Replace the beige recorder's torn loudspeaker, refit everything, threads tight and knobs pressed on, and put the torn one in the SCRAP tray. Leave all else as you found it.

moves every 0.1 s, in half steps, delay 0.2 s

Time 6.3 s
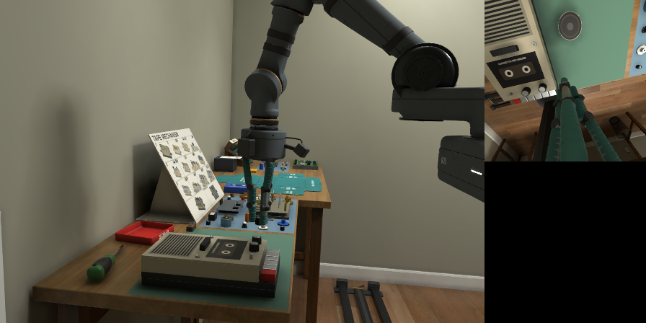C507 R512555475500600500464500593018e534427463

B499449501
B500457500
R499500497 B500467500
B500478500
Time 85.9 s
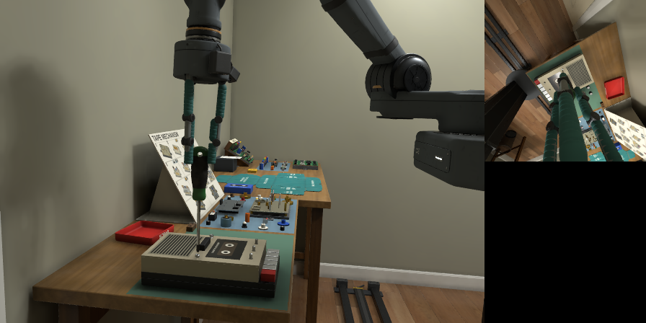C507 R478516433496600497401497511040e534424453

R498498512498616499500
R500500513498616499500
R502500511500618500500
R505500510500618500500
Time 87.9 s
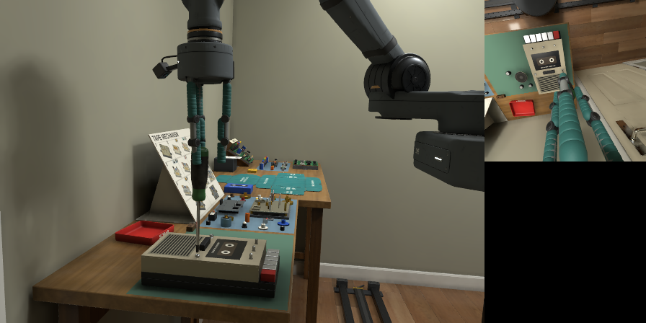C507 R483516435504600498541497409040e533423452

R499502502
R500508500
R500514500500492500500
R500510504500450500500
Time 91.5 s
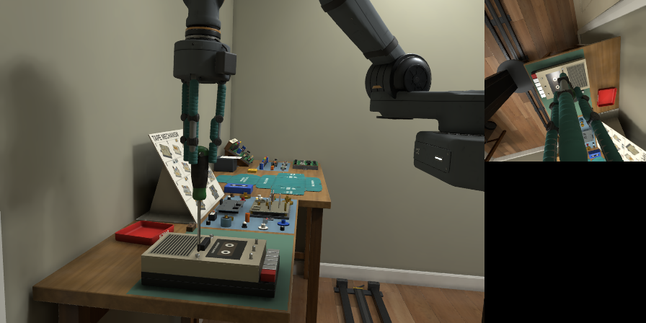C507 R479516433498600496402497479040e534424453

R495500509499616502500
R498500512497616501500
R500500511498616499500
R502500511498618499500
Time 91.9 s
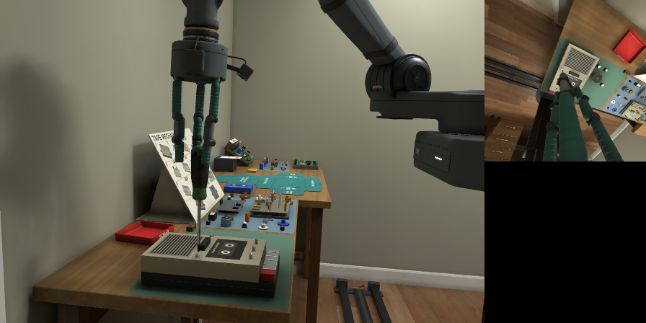C507 R477516435496600500422497562040e533425452

R505500510500618500500
R509498512500616500500
R510498508498616499500
R511500504498616499500
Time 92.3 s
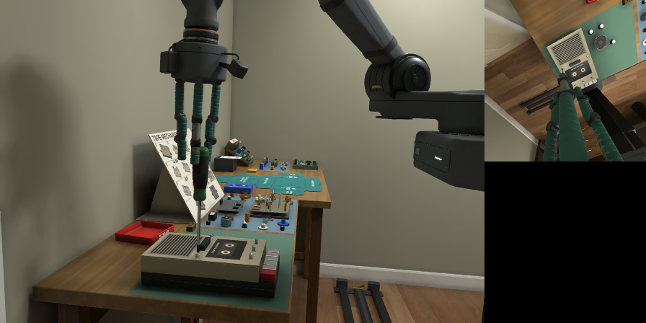C507 R477516437497600503499497600040e533424452

R511500504500616500500
R513500500500616500500e501504503
R511500498498616499500
R510500495498618499500
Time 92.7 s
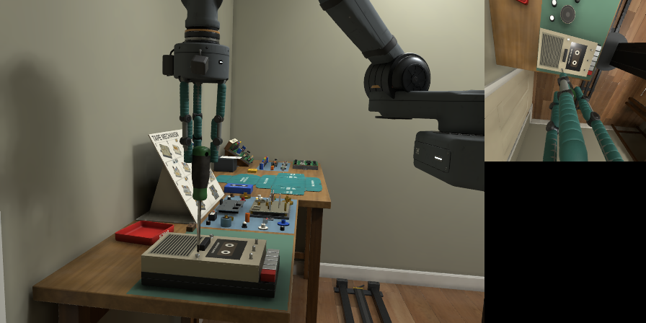C507 R480516438500600504577497564040e533424452

R509500493498618499500
R508500490498616499500
R508500490498616499500
R504498489501616498500
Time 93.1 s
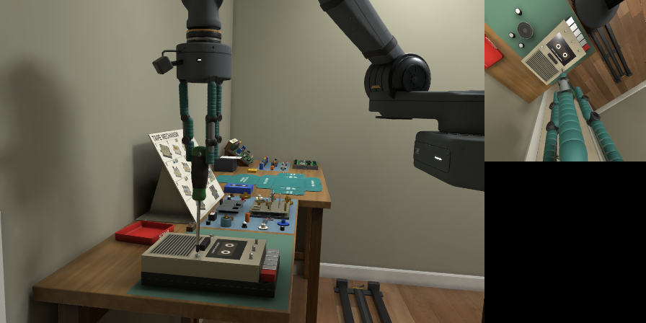C507 R482516437503600502598497480040e533424453

R500498489501608498500
R498500493500568500500
R501500498
hold
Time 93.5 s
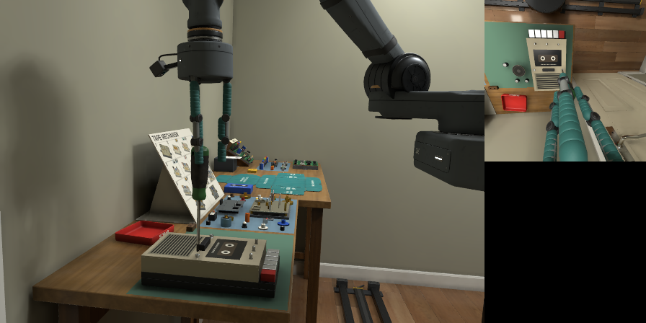C507 R483516435504600499549497413040e533423452

R500500500500500500500
hold
hold
R500506500
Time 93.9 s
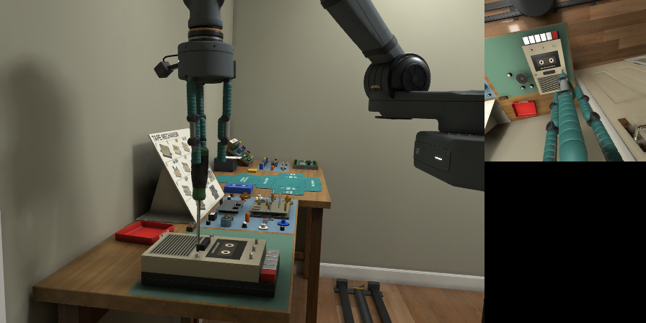C507 R483516435504600498539497408040e533423452

R502514501500492500500
R500512504500452500500
R500504511500408500500
R498504512500388500500e498508506
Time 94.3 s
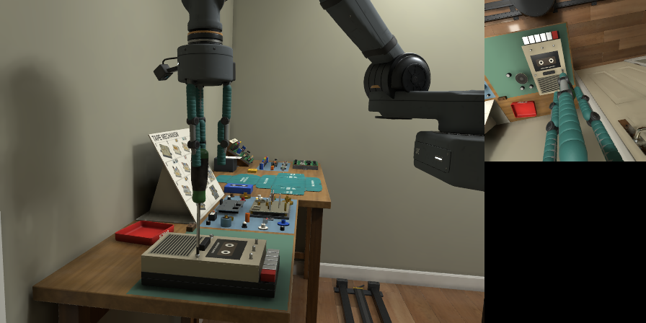C507 R483517435504600498541497409040e533423452

R496504511500382500500e497508503
R492504510500382500500e499506502
R491504507500382500500
R490504503502382501500
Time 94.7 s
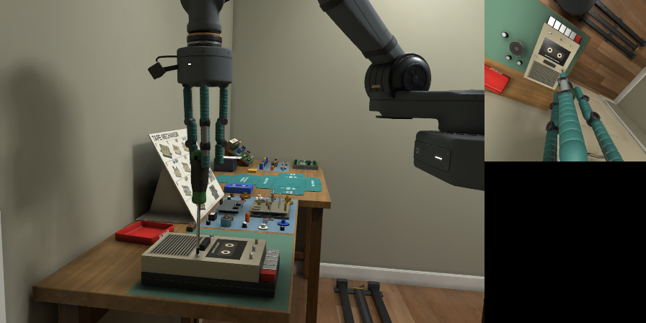C507 R482518437504600501593497464040e533424453

R489504500500382500500
R487504500500382500500
R488504498500382500500
R491504495500382500500
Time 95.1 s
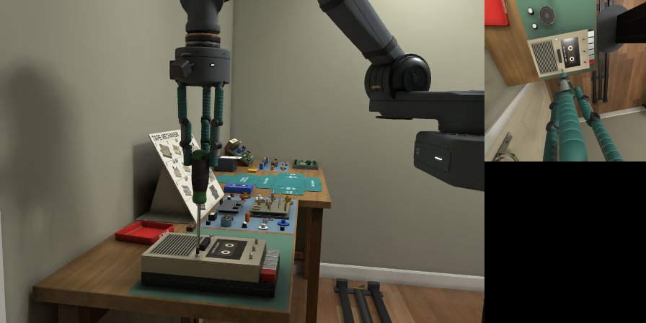C507 R480518438501600504586497550040e532425452

R493504491500382500500
R493504489500382500500
R493504489501382498500
R498504489501382498500
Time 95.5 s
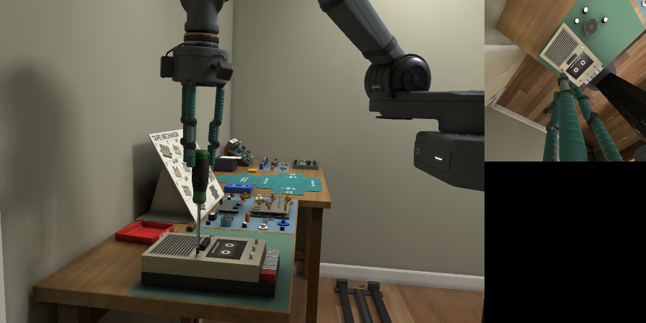C507 R478517437497600503515497599040e533425452

R500504487500384500500
R504504489500384500500e504504506
R506504489500382500500e502508507
R508504490500382500500
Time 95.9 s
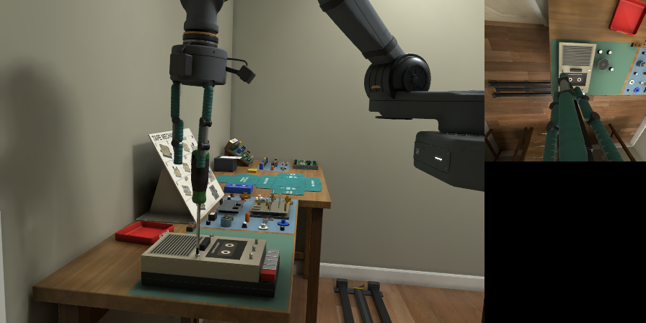C507 R477517435496600500433497574040e533424452

R510504491502382501500
R511504493503382499500
R510504495501390498500
R507504498500432500500
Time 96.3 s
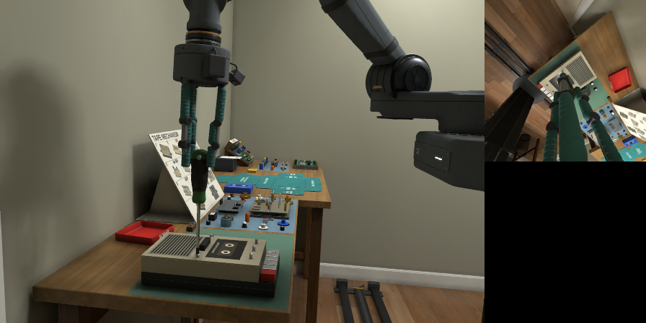C507 R478517433497600497400496494040e534425453

R504504500500476500500
hold
hold
R500494500
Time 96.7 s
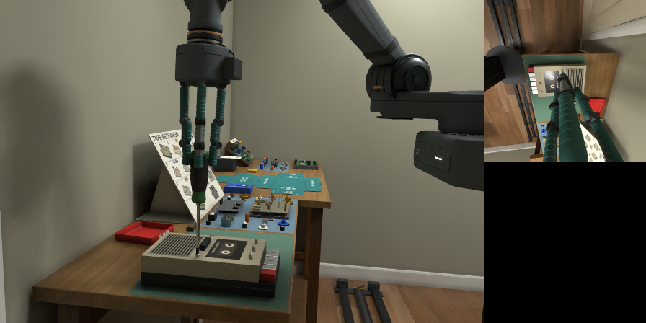C507 R480517432498600496417496445040e534425453

R500488500501508498500
R496488500501544498500
R490496503500584500500
R488500504500602500500
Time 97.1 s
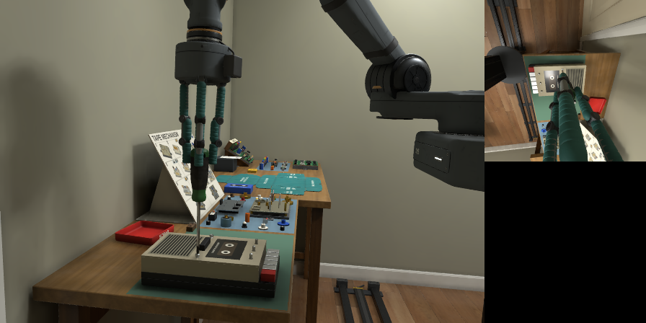C507 R480516432499600496415497447040e534424453

R491500507500604500500
R493500508500604500500e499506502
R495500509497604501500
R496498511497606501500
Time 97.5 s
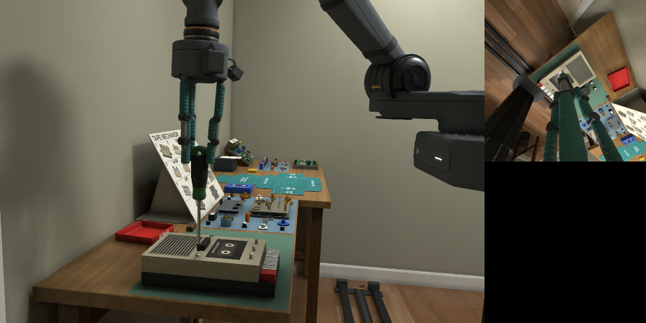C507 R478516433497600498401498515040e533424452

R498498510498606499500
R501500509501604498500
R503500510500604500500
R505500510500604500500
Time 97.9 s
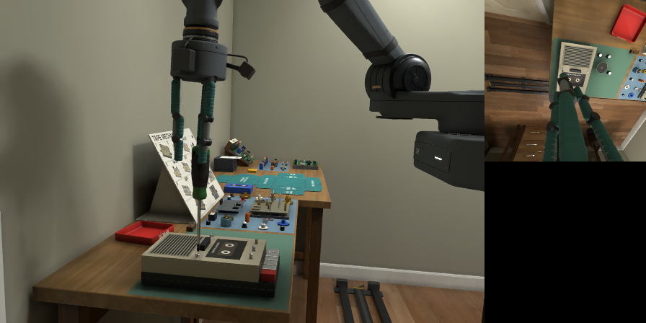C507 R477516435497600500442498581040e533425452

R507500511500606500500
R508500507500606500500
R509500505498604499500
R511500504498604499500e500504506
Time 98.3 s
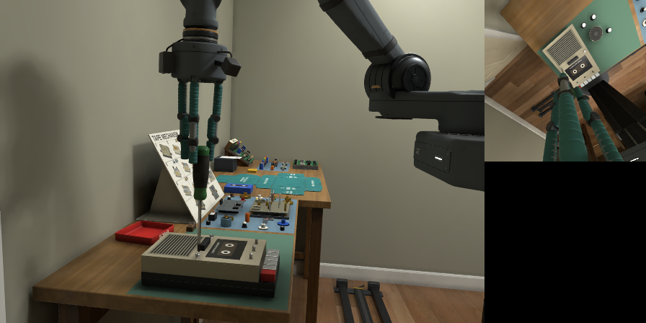C507 R478516438499600503518497598040e533424452

R510500502500598500500
R506498500500560500500
R503498499500522500500
R500500500500504500500
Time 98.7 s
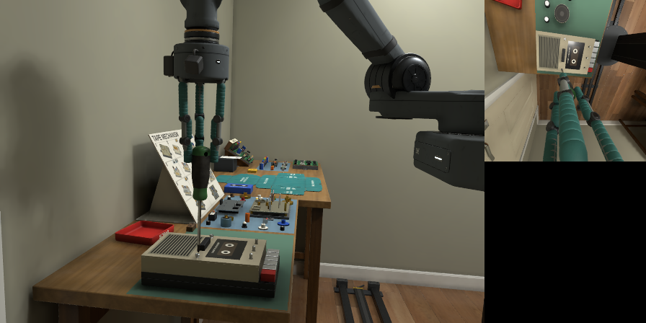C507 R480516439501600503582497557040e533424453

R500500500
R500502500
R500508500
R499514497500492500500
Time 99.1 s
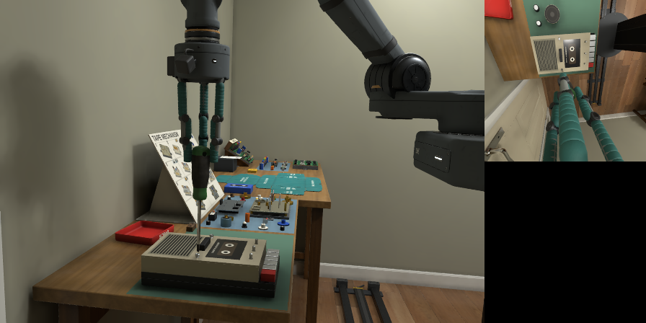C507 R480516438501600503587497549040e533424453

R494510498500452500500
R490504498500408500500
R489504496500388500500
R490504492500382500500
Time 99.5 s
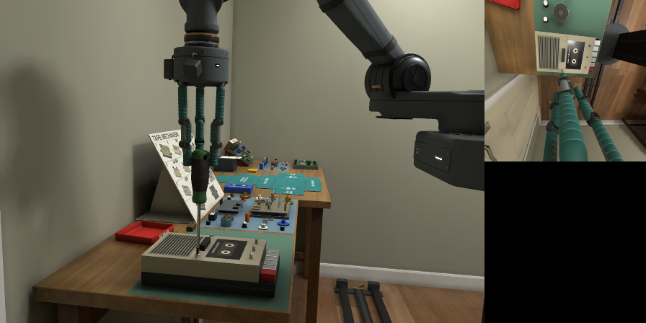C507 R479517438500600503564497577040e532425452

R491504490500382500500
R493504489500382500500
R496504488500382500500
R499504487500384500500
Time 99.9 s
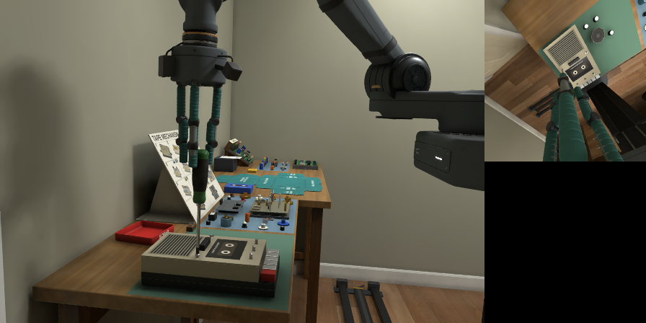C507 R477517437498600503492497600040e532425452

R502504488500384500500
R504504489500382500500
R506504489500382500500e502506505
R508504490500382500500e504508508
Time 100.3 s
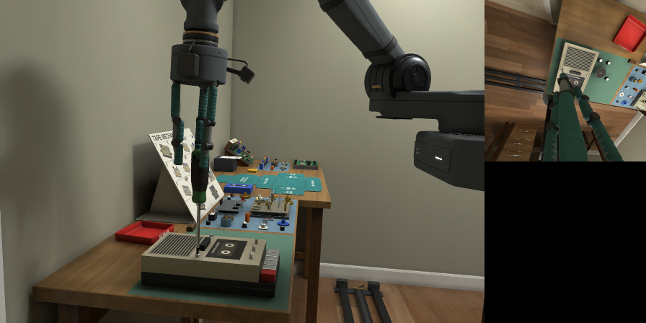C507 R477517434496600500418497557040e533425451

R511504493500382500500
R512504496500384500500
R511504498501384498500
R511504500503390499500
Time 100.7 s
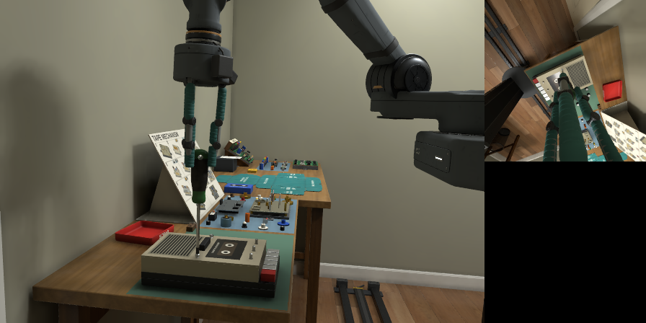C507 R479517432497600497404497473040e534425453

R506504500500432500500
R504502501500476500500
hold
R500502500
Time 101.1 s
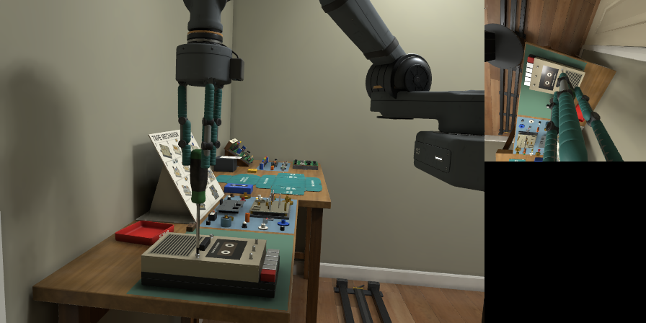C507 R481517432500600496438497422040e534425453

hold
R501502498500506500500
R499500497500512500500
R498490499
R497476501
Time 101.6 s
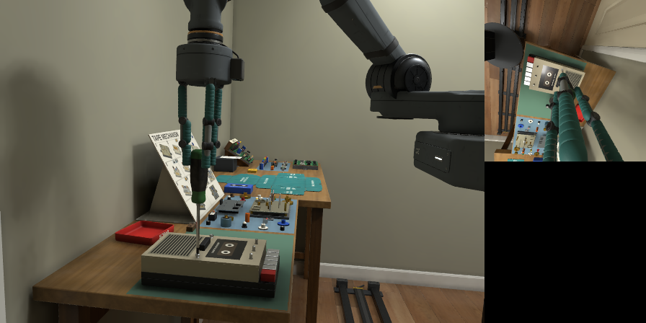C507 R481517432500600496437497422040e534425453

R495466507500502500500
R487464517501504503500
R460474545504510506500
R432488575507516509500
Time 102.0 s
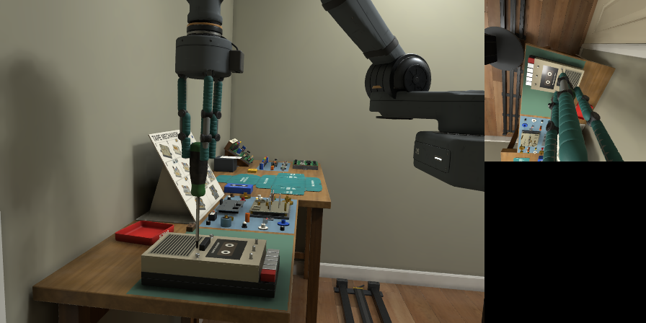C507 R480512433499600496434497425040e535423453

R418498591507520511500
R414500594506522513500
R416500595506522513500
R417500593508520514500
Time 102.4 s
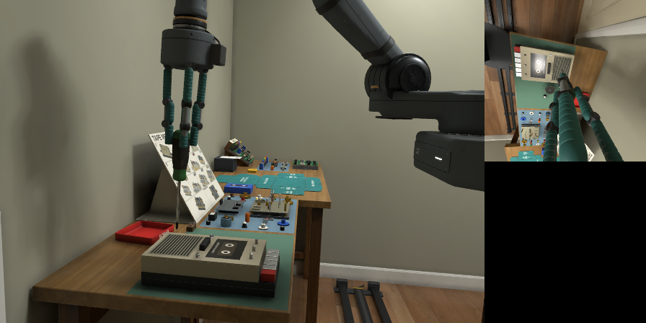C507 R468510447494600501427496432040e529426457

R415508592507520515500
R417520587505518515500
R431554566505512510500
R448588543504508508500
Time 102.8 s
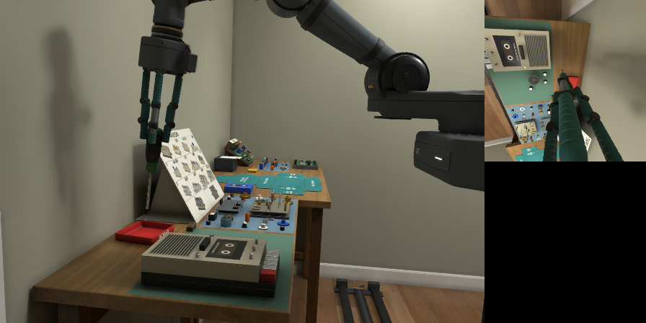C507 R450510467486599506417492445040e519435463

R465594521
R479580511e483554511
R487556506
R494536500
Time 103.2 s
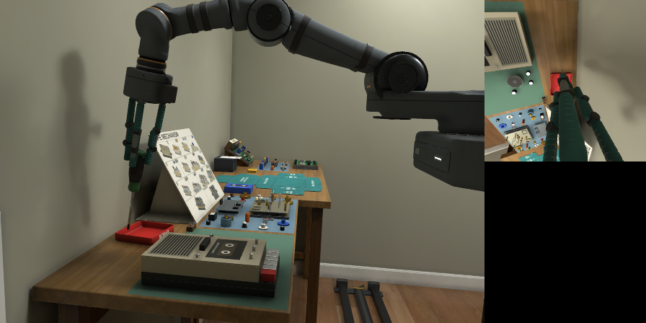C507 R438526478482598509414489450040e510450467

R496522492
R499516480
R499516455
R500526425
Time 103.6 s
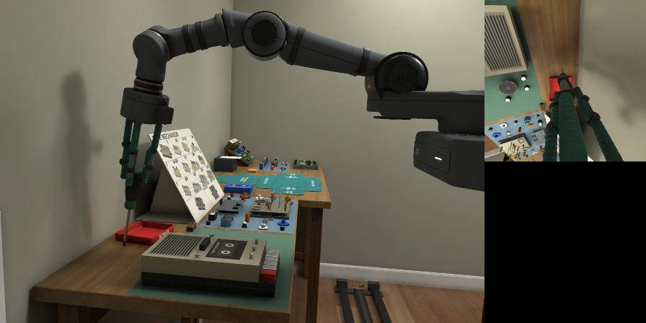C507 R437536479481598510414488450040e509456468

R496542413
R492552412
R491562420496498499500
R491566426496500500500
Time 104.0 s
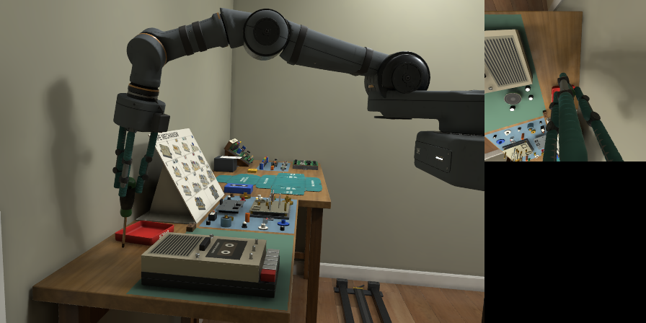C507 R436540465481598511414489450040e508457459

R489574436495500502500
R487578442496500505500
R485578454497500508500
R481574463498498510500
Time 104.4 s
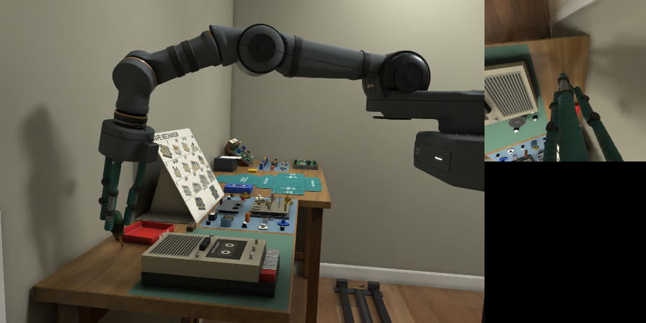C507 R434554449481598510414488450040e505467449

R482560474498498512500e502554490
R483542483498500510500e508546496
R488520491498500506500e501522496
Re500506500
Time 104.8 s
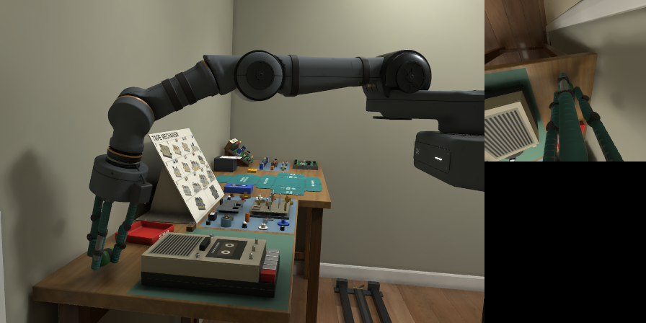C507 R431570441475596510415483450040e504480443

hold
hold
hold
hold
